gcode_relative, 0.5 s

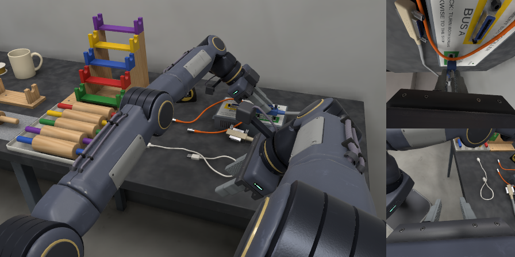R 398 201 176, -32 58 -75, 76 63 17, 42. L 700 495 90, 58 -45 -68, 69 72 11, 17. Camera 133 -220 631, 35 75 -57, 90 -44 -2

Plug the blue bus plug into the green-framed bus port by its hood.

T1 G91 G1 X0.0 Y0.1 Z0.0
T2 G91 G1 X-0.4 Y0.1 Z-13.6 A-0.4 B0.4 C0.1 S0.3
